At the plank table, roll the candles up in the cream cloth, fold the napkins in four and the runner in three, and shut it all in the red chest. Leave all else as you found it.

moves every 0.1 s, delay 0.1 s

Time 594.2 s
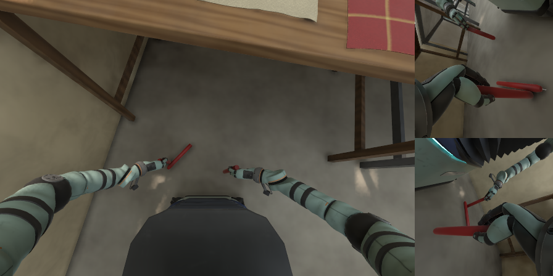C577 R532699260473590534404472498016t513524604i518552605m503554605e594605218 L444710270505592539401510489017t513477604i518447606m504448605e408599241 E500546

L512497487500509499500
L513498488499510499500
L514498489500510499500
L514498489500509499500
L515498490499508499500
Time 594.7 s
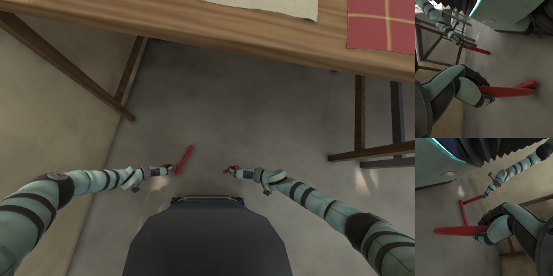C577 R532699260473590534404472498016t513524604i518552605m503554605e594605218 L451710263513592537401511507017t513477604i518447606m504448605e410600243 E500546

L516498492499506499500
L516498493500503499500
L517498493499501499500
L517498493499500499500
Rt500513496m500494498 L517498495499500498500
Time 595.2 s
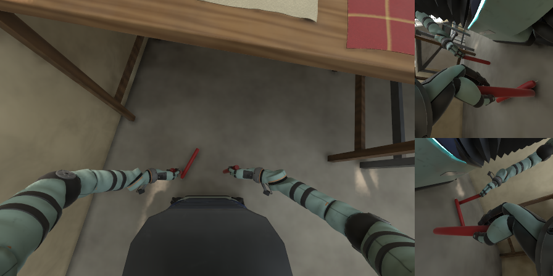C577 R532699260473590534404472498016t513524604i518552605m503554605e594605218 L460710259518592535402513514017t513477604i518447606m504448605e413601244 E500546

L518498496
L518498497500500499500
L518498498500500498500
L518498499
L513498500499500499500
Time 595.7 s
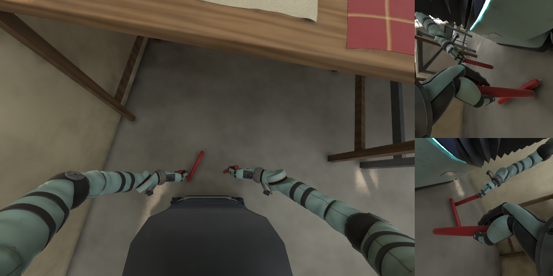C577 R532699260473590534404472498016t513525604i518552605m503554605e593605218 L471710257520592534402517514017t513477604i518447606m504448605e418603243 E500546

L507498500
L504498499
hold
hold
hold
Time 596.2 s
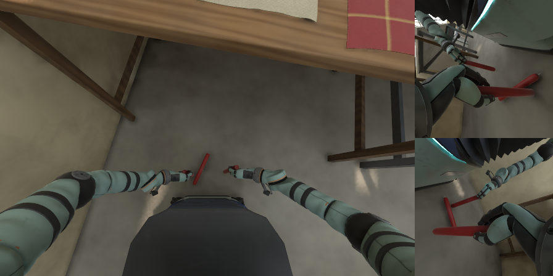C577 R532699260473590534404472498016t513525604i518552605m503554605e593605218 L474710257521592533402517514017t513477604i518447606m504448605e420603244 E500546

hold
hold
L499499500
hold
hold
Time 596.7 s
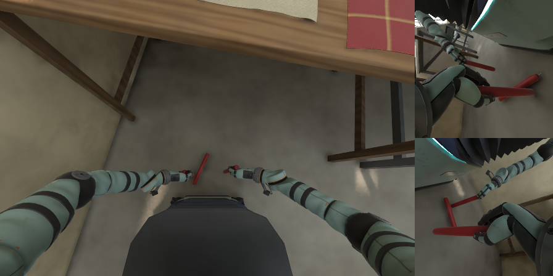C577 R532699260473590534404472498016t513525604i518552605m503554605e593605218 L473710257521592533402517514017t513477604i518447606m504448605e420603243 E500546

hold
L500495508499499502500
L499492517497497505500
L499489524496496507500
L499487528495495508500
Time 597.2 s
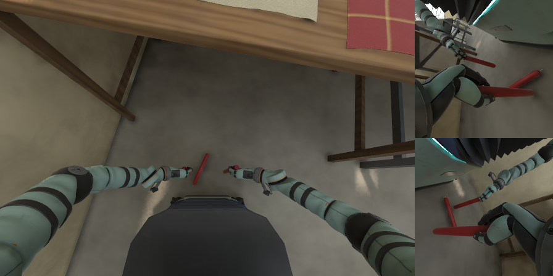C577 R532699260473590534404472498016t513525604i518552605m503554605e593605218 L473708264513594530401511510017t513477604i518447606m504448605e418600248 E500546

L499487528494495508500
L499488527494495509500
L499488526494495509500
L499487525494495508500
L499485524494495508500
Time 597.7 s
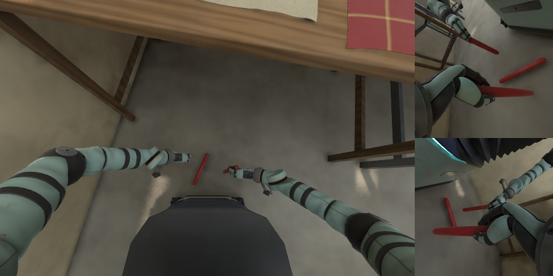C577 R532699260473590534404472498016t513525604i518552605m503554605e593605218 L472702279495598519400495499017t513477604i518447606m504448605e418594259 E500546

L500483522494495508500e502489515
L500482520494495508500e501490512
L500481517495496508500
L500482513496497507500
L500486508496498504500
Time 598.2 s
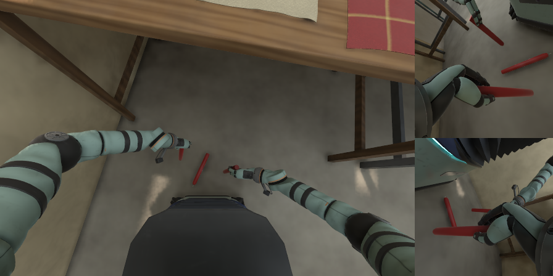C577 R532699260473590534404472498016t513525604i518552605m503554605e593605218 L471694289479597508402480493017t513477604i518447606m504448605e417588265 E500546

L503493500496501501500
L505500493496504498500t500485495m500503499
R498498499 L506503491496506495500
R496498499 L508503488496508492500
R495498499 L508502486496508490500
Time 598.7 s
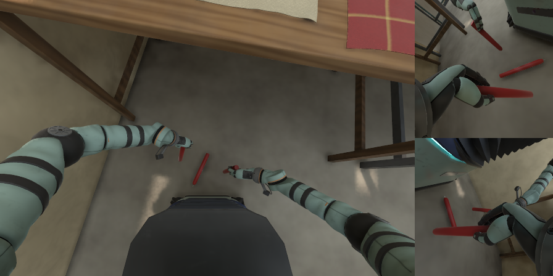C577 R531699260473590534404472498016t513525604i518552605m503554605e593605218 L474694286485599502401485502017t512477604i518447606m503448605e420589265 E500546

R495497499500500501500 L505501485497507488500
R494497498 L503501484499506487500
R494498498 L502501484501505487500
R494498498 L501501484503503487500
R494497498501499501500 L500501482505501487500t503486496
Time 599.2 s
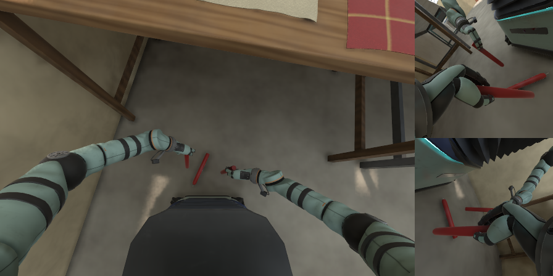C577 R528699259473590534404472498016t513525604i518552605m503554605e592605217 L476696278509600500401509512017t512477604i518447606m503447605e416598251 E500546

R494497498 L499500481507500487500
R494498498 L499500480509498488500
R494498498 L499501478511496489500
R494498498 L500501477513495491500
R494498498500500501500 L502501476514493494500
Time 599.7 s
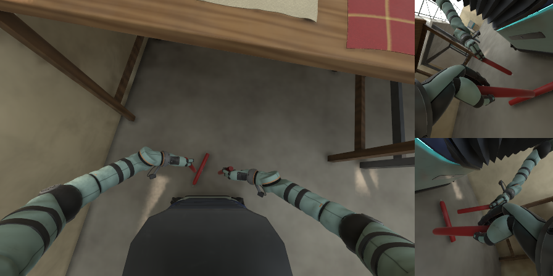C577 R525698258472589535404471497016t513525604i518552605m503554605e591606217 L477697267530594519405528511017t513477604i518447606m503448605e412605231 E500546

R495498498 L503502475514491496500
R496498499 L503502479512492498500
R496498499 L503501485509494500500
L502500491505497500500
L501499497502499500500
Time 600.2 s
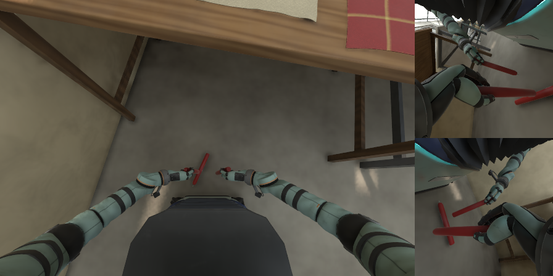C577 R523698258471589535405470497016t513525604i518552605m503554605e590606217 L478698259530587539405530505017t513477604i518447606m503448605e415608212 E500546

Rt500512496
hold
hold
hold
hold
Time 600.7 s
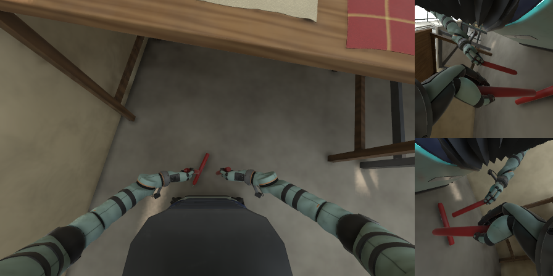C577 R523698258471589535405470497016t512524604i518552605m503554605e590606217 L478698259529587540405530505017t513477604i518447606m503448605e415608211 E500546

R501498499
hold
hold
hold
B499503496
B497513485
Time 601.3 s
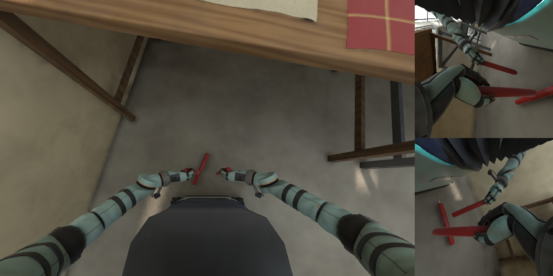C577 R523698258471589535405470497016t512524604i518552605m503554605e589606216 L478698259529587540405530505017t513477604i518447606m503448605e415608211 E500546

B494526470
B492538455
B490548444
B489555436
B489558432
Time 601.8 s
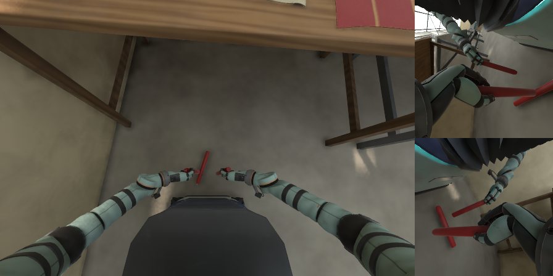C577 R523698258471589535405470497016t512524604i518552605m503554605e587606214 L478698259529587540405530505017t513477604i518447606m503448605e412608213 E500546

B490557433
B490553438
R500499500 B491545447
B493535459
B495523473
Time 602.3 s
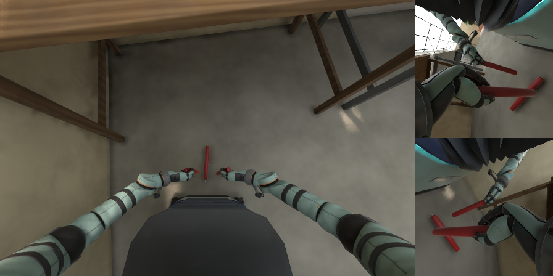C577 R524698258471589535405470497016t512524604i518552605m503554605e589607216 L479699259530587540405530505017t513477604i518447606m503448605e415608212 E500546

hold
hold
hold
hold
hold
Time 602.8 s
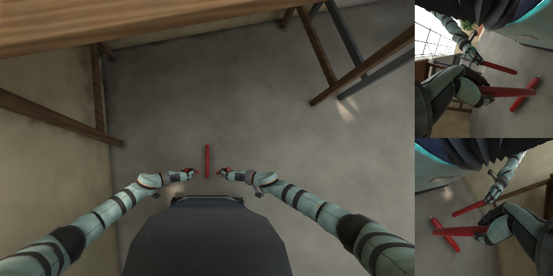C577 R523698258471589535405470497016t512524604i518552605m503554605e589606217 L478698259529587540405530505017t513477604i518447606m503448605e415608211 E500546

R498501500 L502501500499500500500
R496505500 L504505501
R495508501500501501500 L505508501499500500500
R494509501 L506509501498500500500
R494509501500501500500t501512497m501493497 L506509501498500500500
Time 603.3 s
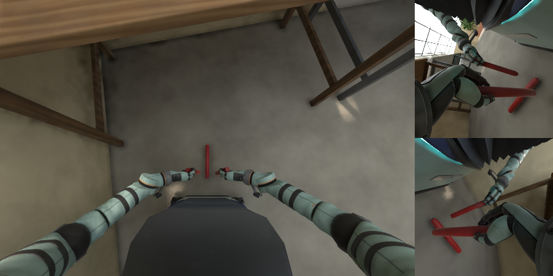C577 R521701258470589535405469498016t512524604i518552605m503554605e584609218 L480702259530588538405530504017t513477604i518447606m503448605e420610214 E500546

R493509501500502500500t501514496i499492498 L506510502498500501500
R493509501t501516495i499491497m501492497 L506510502498501501500
R494509500500501500500t502518494i499490497 L506510501498501500500
R495510500m500492497 L505510500
R496510500 L504510500
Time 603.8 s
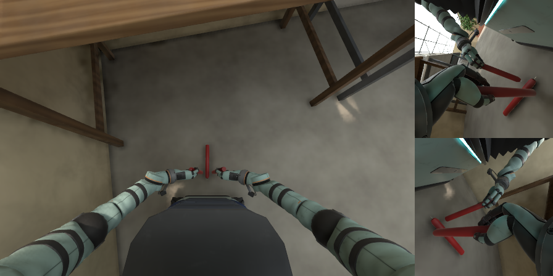C577 R518708259470589535405468500016t512524604i517552605m504554605e573611220 L483708260530589534405531504017t513477604i518447606m503448605e430612221 E500546

R497507500 L503508500
R498504500 L502504499
Rt501515495i500492497 L501501500
R500499500t501512497i500494498m501494498 L501499500500500501500
hold
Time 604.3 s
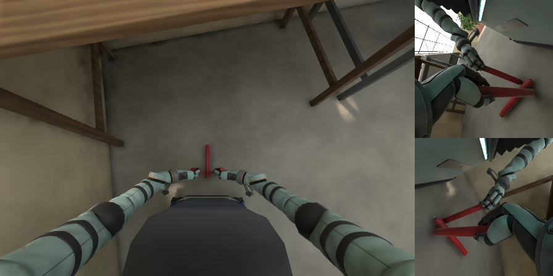C577 R517711259470589535405469500016t512524604i517552605m503554605e567612223 L485712260530589534405530504017t513477604i518447606m503448605e436612225 E500546

hold
R499498499
R497498499
R497499499 L501498500
R497499499t502514496
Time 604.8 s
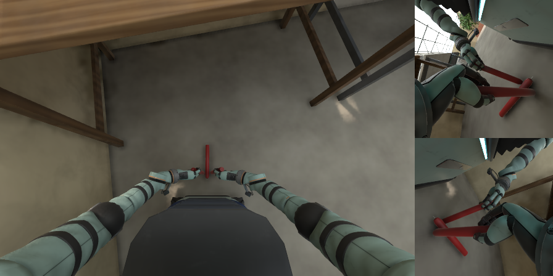C577 R516711259471589535405469500016t512524604i517552605m504554605e566612223 L485712260529589534405530504017t513477604i518447606m503448605e436612225 E500546

Rt502516495i500492497m500493497
Rt503518494i500491497m500492497
hold
Rt503518494m500491496
hold
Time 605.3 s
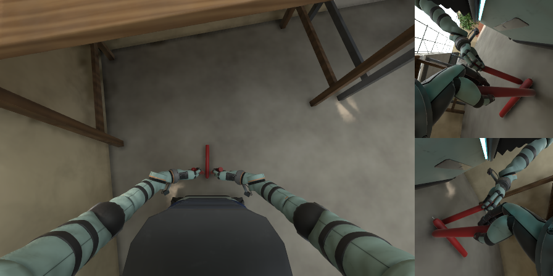C577 R515711259471589535405469500015t512525604i518551605m504554605e566612223 L485712260529589534405530504017t513477604i518447606m503448605e436612225 E500546

R499498499 L502498500
R497498499 L503498500
R496498500 L503498499
R496498500 L504498499
R496498500 L504498500
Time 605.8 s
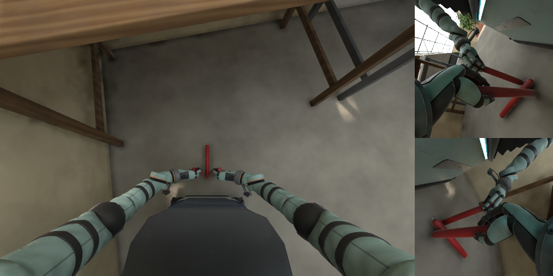C577 R514711259471589535405469500015t512525604i518551605m503554605e566612223 L486712260529589534405530504017t513477604i518447606m503447605e437612225 E500546

R496498500 L504498500
R496498500 L504498499
R496498500 L504498499
R496498500 L504498500
R496498500 L503498500
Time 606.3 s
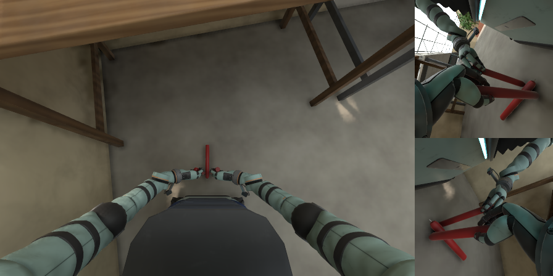C577 R512711259471589535405469500015t512525604i518552605m503555605e564612223 L488712260529589534405530504017t512476604i518447606m503447605e438612225 E500546

L502498499
Rt505517495i499490497
Li499512496m500505498
hold
hold
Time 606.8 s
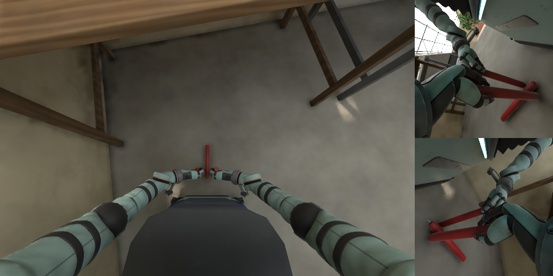C577 R511711259471589535405469500015t512526604i518551605m503555605e564612223 L489712260529589534405529504017t512476604i518447606m503447605e438612224 E500546

R500496499 L500496500
R500494500 L501494501
R500493501 L501493501
R499493500500500501500t503515496i499491497 L500493499
R499493499t503516494i499490496m501489495 L500493499500500499500
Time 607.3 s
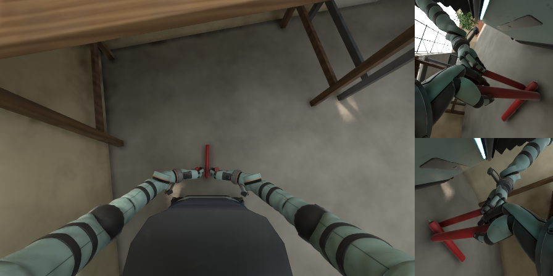C577 R511709259471589535405469500015t514526604i518552605m503555605e568612221 L489710260529590534404529504017t512476604i518447606m503447605e435612222 E500546

R500493499t503515495i499491496m501490495 L500493500
R500493500t503517494i499490496 L500493500
R500493500 L500493500
R501494500 L500493500
R500494500 L500494500
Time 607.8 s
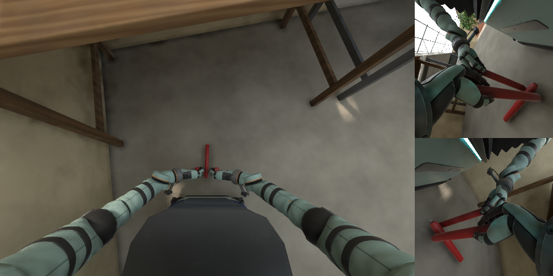C577 R511707259471589535405469500015t514525604i518551605m503554605e572611220 L489708260529589534405530504017t512476604i518447606m503447605e430612220 E500546

L500495500
hold
R500498500500500501500 L500498499500500499500
Rt502515495i499492497m500491496 Lt504487497m501506498
Rt502517495i499491497m500490496
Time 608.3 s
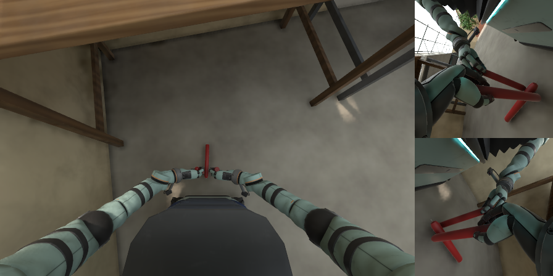C577 R511706259470589535405468500015t514525604i518551605m503555605e573611220 L489707260529589534405530504017t512476604i518447606m503447605e430612219 E500546

hold
R500496500 L500496501
R501495501500500501500m501489495 L500495502499500499500
R502493502499500502500t501514495i499492497m501490495 L499493502
R501490503498500502500t501512496i499493498 L498490503499499498500
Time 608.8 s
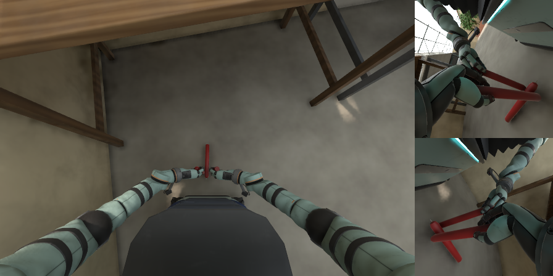C577 R511705259470589535405468500015t514526604i518551605m503555605e574611220 L489706261530589533405530503017t512477604i518447606m504448606e428611220 E500546

R502488504498500502500t501510497i499494498m501491496 L498488505498499498500
R503488505498501502500 L498488506498500498500
R503487506498501503500i499495498 L498487506498500498500
R502487507498500503500 L498487507498499498500
R502488507498500502500 L498487508498499497500
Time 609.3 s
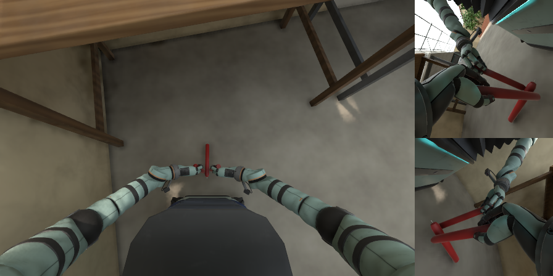C577 R513699262467589531406465502015t513525604i518551605m503555605e581609222 L487700264532590530406533501017t513477604i518447606m504448605e421610221 E500546

R503488507498501502500 L498487508497499497500
R503487507498501503500 L498488508497499498500
R503488508498501503500 L498488508498499498500
R502489508498501502500 L498488508498499498500t504486496
R502489508498502502500 L499488508498499498500
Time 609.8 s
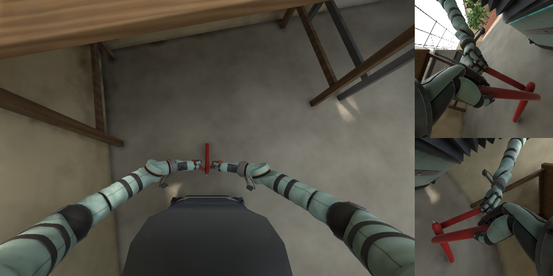C577 R514694266465589528408462505015t513525604i518551605m503555605e587607225 L486694268534590526407536497017t513477604i518447606m504448605e416608224 E500546

R501489507498502502500 L499490508498499498500
R502491506 L499492507498499499500
R501493504499500501500 L499493505499499499500
R501495503499500501500 L499495503
L500496501
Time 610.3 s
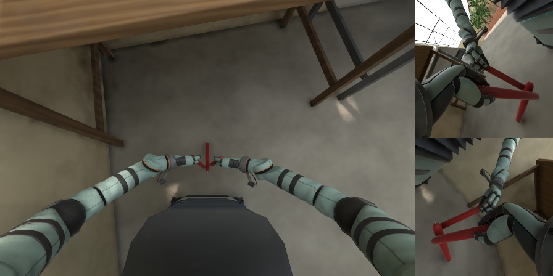C577 R515690270464590526408461509015t513525604i518551605m503555605e589605227 L486691272535590524407537495017t513477604i518447606m504448605e413606227 E500546

hold
Rt501511497 L500498500
hold
hold
R500498500500501501500 L500498500499499499500
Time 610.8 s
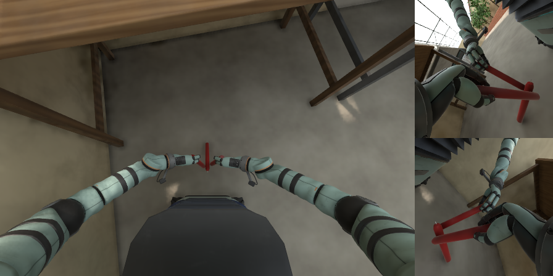C577 R515690270464590525409460509015t513525604i518551605m503555605e589605228 L486690272535590524407538495017t514477604i518447606m504448605e413606227 E500546

hold
R501498501500501501500t501512497i499494498 L498497501
R502497502499501502500t501511497i499495498 L497497502500499498500
R503497502499501503500 L497497502499498497500
R503497502499501503500 L497498501
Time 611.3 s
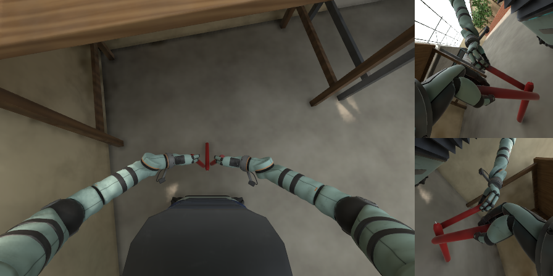C577 R516689271462589525410459511016t512525604i517551605m503555605e589605227 L485690273537590523408539492017t514477604i518447606m504448605e413606227 E500546

R503497502499502502500t502512497 L496498501499499498500
R503497502499502502500i500495499 L496497502499498497500
R502498502499502503500 L496497502499498497500
R502498502499502503500 L497498502499498497500
R503497502499502502500 L497498502499498498500
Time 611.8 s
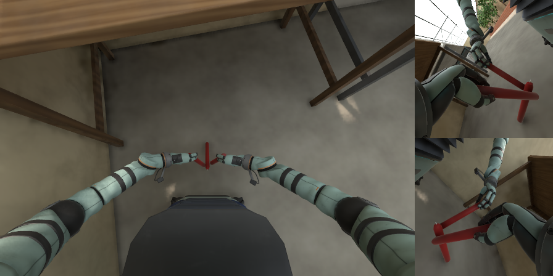C577 R517689272459588524412455515016t512525604i518551605m503555605e589605227 L483690274540589523410543489017t514477604i518447606m504448605e414607226 E500546

R503497502499502502500 L497497502498498498500
R502498501499501503500 L497497501499498498500
R502498501499501502500 L497498501499499498500
R501497501499501501500 L498498501499499498500
R501498500
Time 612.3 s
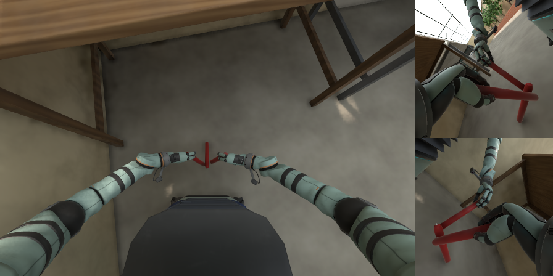C577 R518688273457587523414453518015t512525604i518551605m503555605e589605227 L481689275542588521412546485017t514477604i518447606m504448605e414607226 E500546

hold
hold
hold
R500498500500501501500 L499498500t502486496
R500497501 L499497501500500499500
